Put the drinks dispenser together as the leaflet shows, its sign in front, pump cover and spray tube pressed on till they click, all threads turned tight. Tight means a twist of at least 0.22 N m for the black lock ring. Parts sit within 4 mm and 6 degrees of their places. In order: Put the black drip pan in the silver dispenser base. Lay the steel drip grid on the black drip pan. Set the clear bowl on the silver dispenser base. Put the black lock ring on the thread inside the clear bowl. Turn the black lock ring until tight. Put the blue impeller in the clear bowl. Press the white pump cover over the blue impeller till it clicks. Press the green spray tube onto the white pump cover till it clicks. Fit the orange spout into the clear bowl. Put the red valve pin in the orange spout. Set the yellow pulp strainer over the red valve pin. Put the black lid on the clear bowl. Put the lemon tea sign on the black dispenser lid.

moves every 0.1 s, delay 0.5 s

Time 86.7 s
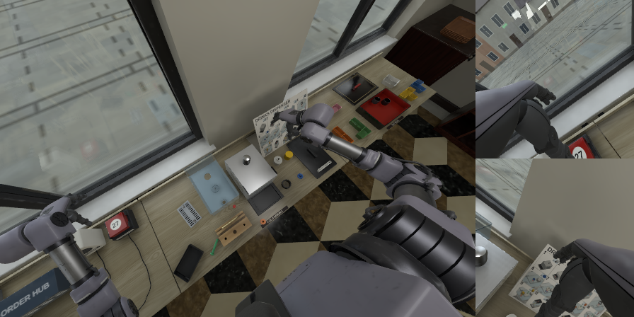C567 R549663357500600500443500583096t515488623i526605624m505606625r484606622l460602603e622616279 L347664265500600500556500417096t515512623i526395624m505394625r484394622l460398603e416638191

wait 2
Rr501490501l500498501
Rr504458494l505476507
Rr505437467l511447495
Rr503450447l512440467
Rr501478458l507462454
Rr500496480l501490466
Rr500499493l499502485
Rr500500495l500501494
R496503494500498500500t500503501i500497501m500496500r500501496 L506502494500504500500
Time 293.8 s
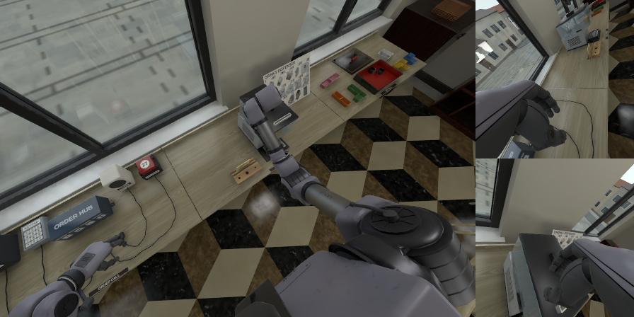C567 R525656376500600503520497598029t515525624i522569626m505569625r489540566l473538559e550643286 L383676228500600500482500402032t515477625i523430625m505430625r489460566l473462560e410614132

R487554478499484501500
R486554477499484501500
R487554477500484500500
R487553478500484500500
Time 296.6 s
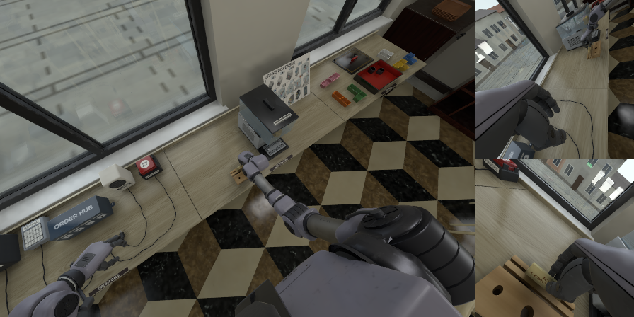C567 R505736340500600500437500578004t515535624i521554625m505555626r489540566l473538559e551654255 L383676228499600500482500402032t515477625i523430625m505430625r489460566l473462560e410614132

Rt502515494m500493496r500500497
Rt502515495i499491497m500492497r500500497l500500498
R500498500l500500498
R501485501r500500497l500500498
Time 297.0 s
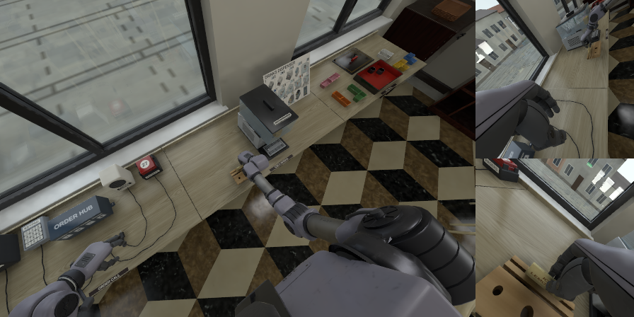C567 R505735340500600500437500578001t515537624i521553625m505552625r489540565l473538559e551654255 L383676228499600500482500402032t515477625i523430625m505430625r489460566l473462560e410614132

R501469501
R503455502t502516494m500493496r500501497l500501498
R504444504
R506438505
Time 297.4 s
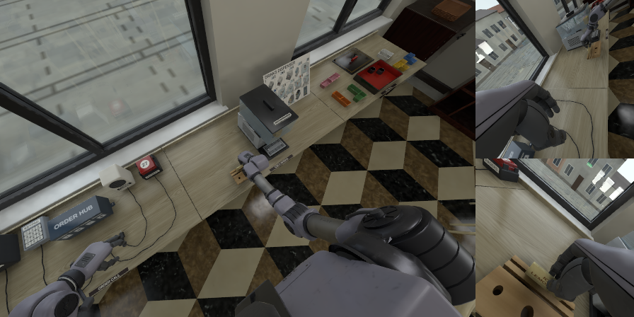C567 R505735340500600500437500578000t515538624i521553625m505551625r489540561l473538555e551654255 L383676228500600500482500402032t515477625i523430625m505430625r489460566l473462560e410614132

R506436505i499491496r500501498l500501498
R506436504
R505437505
R505437506
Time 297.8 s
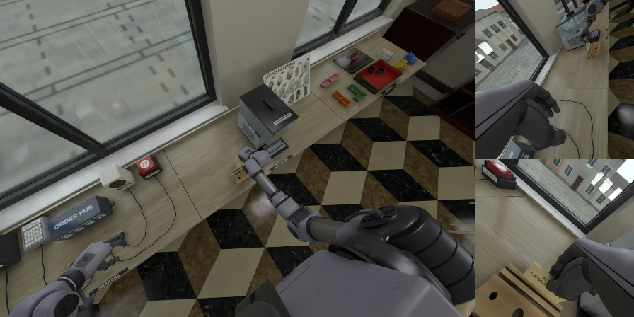C567 R505721341500600500437500578000t515538624i521552625m505551625r488541558l473538553e554655252 L383676228500600500482500402032t515477625i523430625m505430625r489460566l473462560e410614132

R506437506
R508436507
R511438509
R519444515
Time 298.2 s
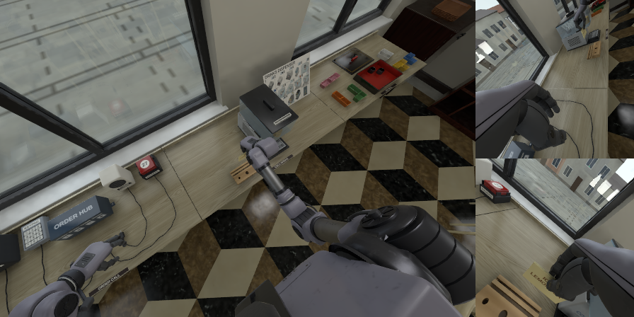C567 R508694343500600501437500578000t515538624i521552625m505551625r488542556l472539551e558655252 L383676228500600500482500402032t515477625i523430625m505430625r489460566l473462560e410614132

R528452523
R538468531499499500500
R545482536
R550495539
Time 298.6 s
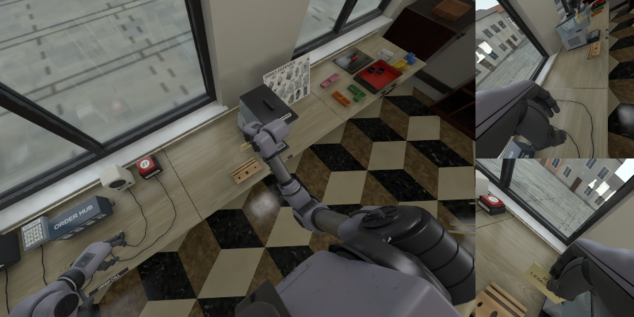C567 R511667345500600500437499578000t515538624i521552625m505551625r488542556l472539551e560653260 L383676228500600500482500402032t515477625i523430625m505430625r489460566l473462560e410614132

R549503539
R548507538
R545508536
R537506530501500500500
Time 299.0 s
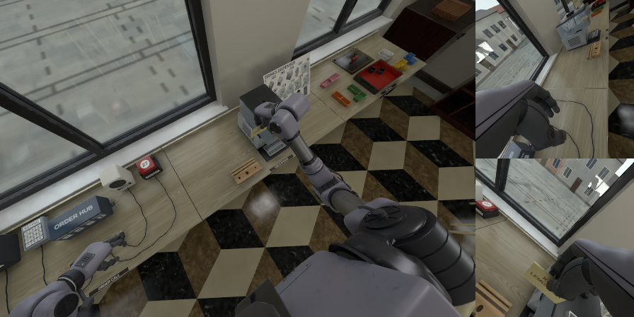C567 R524649356500600500436500577000t515538624i521552625m505551625r488542556l472539551e579644280 L383676228500600500482500402032t515477625i523430625m505430625r489460566l473462560e410614132

R526505521
R516509512m500494497r500501500l500501500
R509512507
R503509502
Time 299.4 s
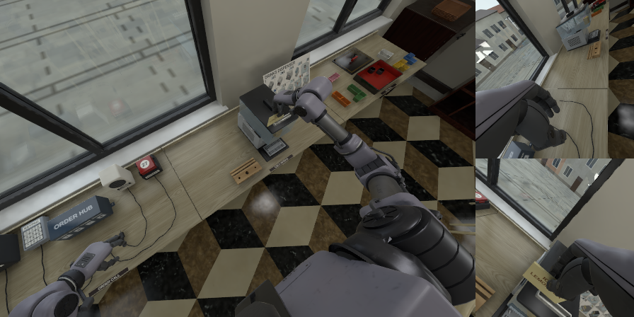C567 R545650372500600499436501577000t515538624i521552625m505551625r488542556l472539551e607623290 L383676228500600500482500402032t515477625i523430625m505430625r489460566l473462560e410614132

R500504501
hold
R500500500
hold
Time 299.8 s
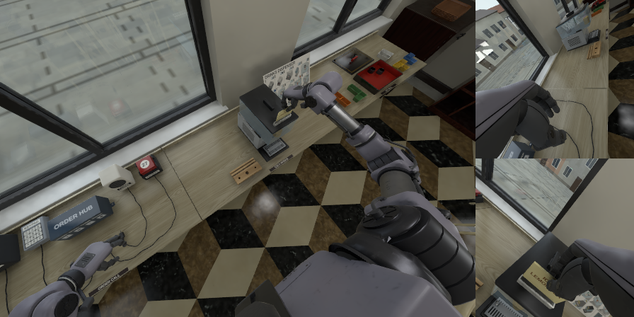C567 R555654380500600500436500577000t515538624i521552625m505551625r488543556l472540551e612615292 L383676228500600500482500402032t515477625i523430625m505430625r489460566l473462560e410614132

R500502500501499501500
R500504501502499501500
R500505501502499501500
R500505501502499502500
R500506501
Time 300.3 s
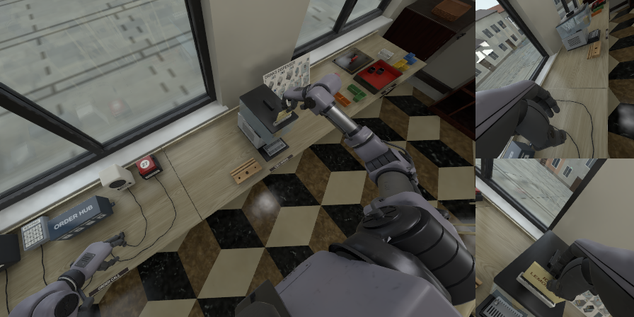C567 R555655380500600500436500577000t515538624i521552625m505551625r488543556l472540551e612617292 L383676228499600500482500402032t515477625i523430625m505430625r489460566l473462560e410614132

R501506500
R500506500
R500506500
R499505500
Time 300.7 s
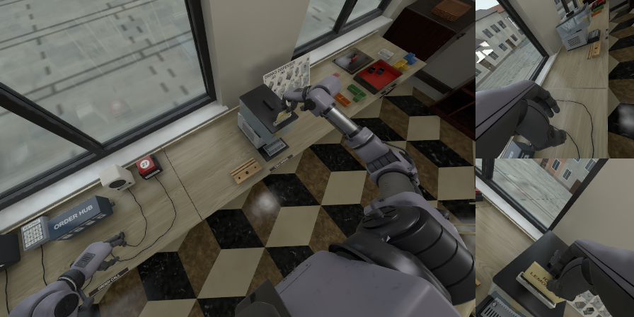C567 R555657380499600502435498576000t515538624i521552625m505551625r488543556l472540551e612617291 L383676228500600500482500402032t515477625i523430625m505430625r489460566l473462560e410614132

R500505500
R500505500
R500506500
hold
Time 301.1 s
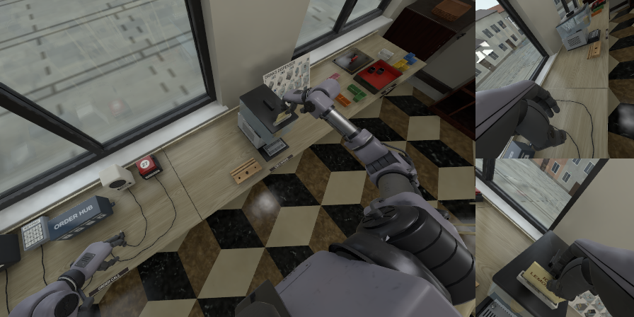C567 R555659381498600503435496576000t515538624i521552625m505551625r488543556l472540551e612618290 L383676228499600500482500402032t515477625i523430625m505430625r489460566l473462560e410614132

hold
hold
Rt500508497i500495498m500497498
R500499500t499500500i500499500m500499500
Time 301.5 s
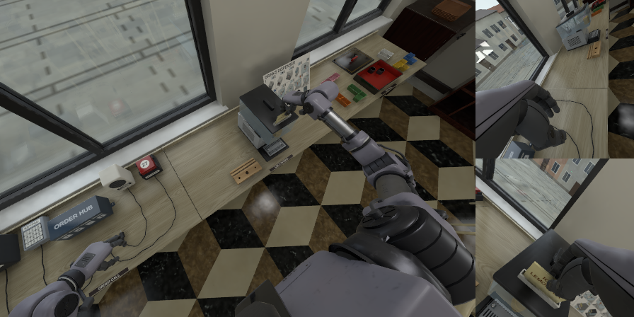C567 R555662381498600503435496576000t515538624i521552625m505551625r488543556l472540551e611619290 L383676228500600500482500402032t515477625i523430625m505430625r489460566l473462560e410614132

Rt500499500i500501500m500501500
hold
Rt501500500i500501500m500501500
R499497500t500499500i500501500m500501500
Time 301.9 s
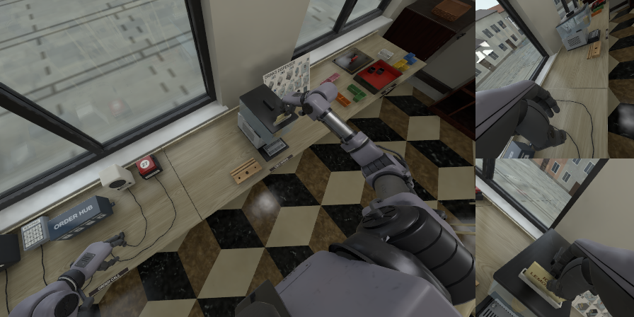C567 R555663381498600503435496576000t515538624i521552625m505551625r488543556l472540551e610620289 L383676228500600500482500402032t515477625i523430625m505430625r489460566l473462560e410614132

R499485500t500495500i501505500m500505500
R500470500t500491500i501509500m500511500r500498505l500499504
R501453501t500489500i501512500m500513500r500497506l501497505
R499446498t500489500i501512500m500513500r500497507l501498506
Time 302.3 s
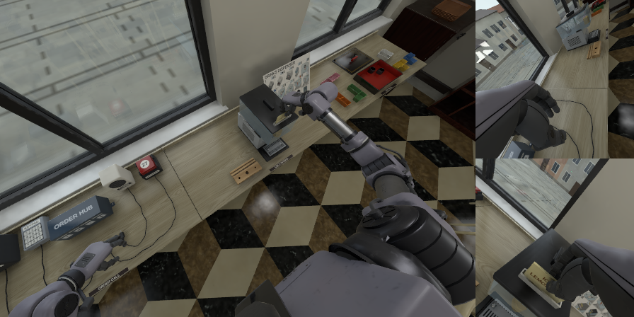C567 R555662381498600503435496576003t515536624i521554625m505553625r488543556l472540551e610620289 L383676228500600500482500402032t515477625i523430625m505430625r489460566l473462560e410614132

R487462483498500499500t500489500i501512500m500512500r500499505l500499504
R475484467497500498500t500489500i501512500m500511500r500500504l500500503
R474497464t500488500i501511500m500511500l500500502
R481499473t500490500i501510500m500510500
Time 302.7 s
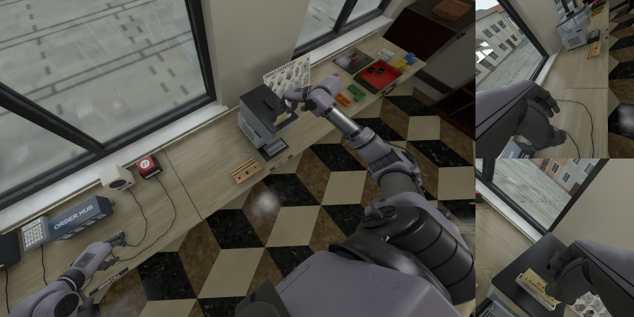C567 R555653381498600503435496576016t515530624i522561625m505560625r488542558l472540553e613616291 L383676228500600500482500402032t515477625i523430625m505430625r489460566l473462560e410614132

R491499487499500500500t500494500
R497500496t500498500
hold
Rt500501500
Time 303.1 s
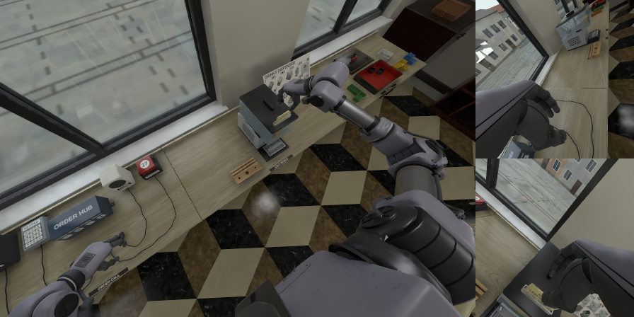C567 R548640372500600501435499576045t515516624i523576625m505576625r489540565l473538558e619604293 L383676228500600500482500402032t515477625i523430625m505430625r489460566l473462560e410614132

R500500500
hold
hold
R500500499
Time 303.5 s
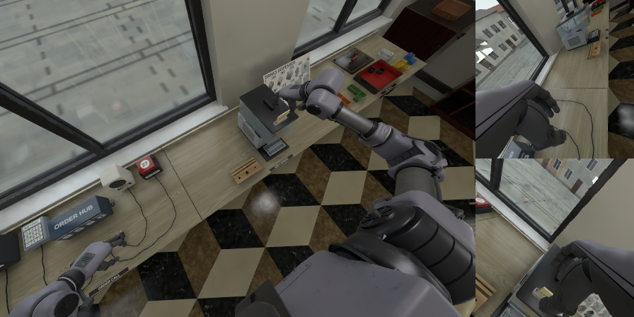C567 R545640366500600500435500576061t515508624i524584625m505584625r489540566l473538559e620605292 L383676228499600500482500402032t515477625i523430625m505430625r489460566l473462560e410614132

hold
R500501500
hold
hold
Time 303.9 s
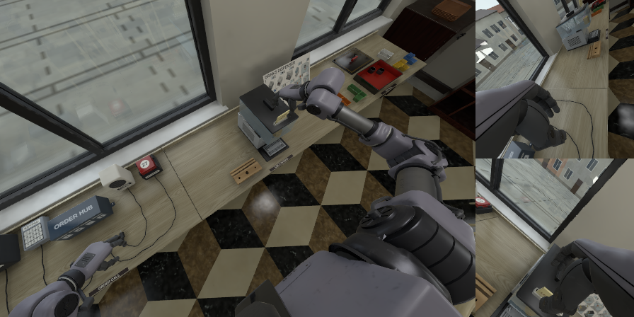C567 R545640366500600500435500576060t515509624i524584625m505584625r489540566l473538559e620605292 L383676228500600500482500402032t515477625i523430625m505430625r489460566l473462560e410614132

hold
hold
hold
hold
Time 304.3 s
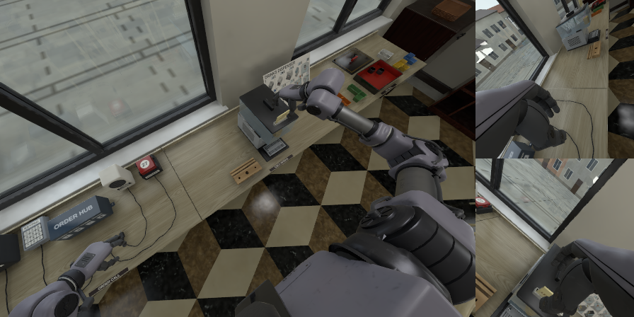C567 R545640366500600500435500576060t515509624i524584625m505584625r489540566l473538559e620605292 L383676228500600500482500402032t515477625i523430625m505430625r489460566l473462560e410614132

hold
hold
hold
hold
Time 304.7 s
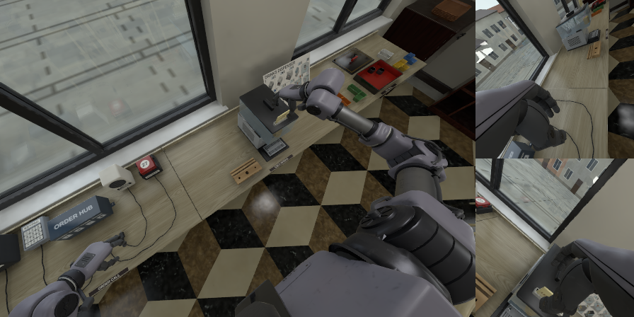C567 R545640366500600500435500576060t515509624i524584625m505584625r489540566l473538559e620605292 L383676228499600500482500402032t515477625i523430625m505430625r489460566l473462560e410614132

hold
hold
hold
hold
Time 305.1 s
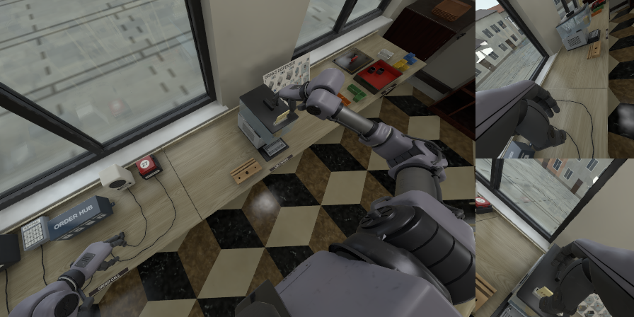C567 R545640366500600500435500576060t515509624i524584625m505584625r489540566l473538559e620605292 L383676228499600500482500402032t515477625i523430625m505430625r489460566l473462560e410614132

hold
hold
hold
hold
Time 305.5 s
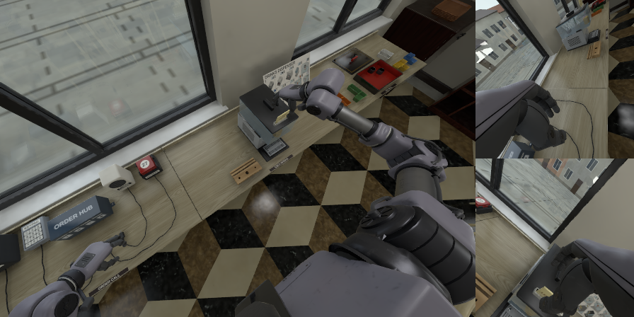C567 R545640366500600500435500576060t515509624i524584625m505584625r489540566l473538559e620605292 L383676228500600500482500402032t515477625i523430625m505430625r489460566l473462560e410614132

hold
hold
hold
hold
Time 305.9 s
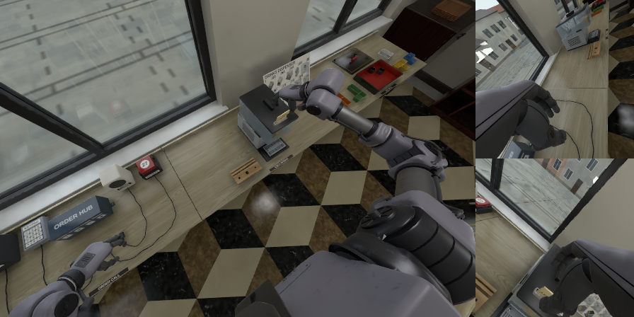C567 R545640366500600500435500576060t515509624i524584625m505584625r489540566l473538559e620605292 L383676228500600500482500402032t515477625i523430625m505430625r489460566l473462560e410614132

done
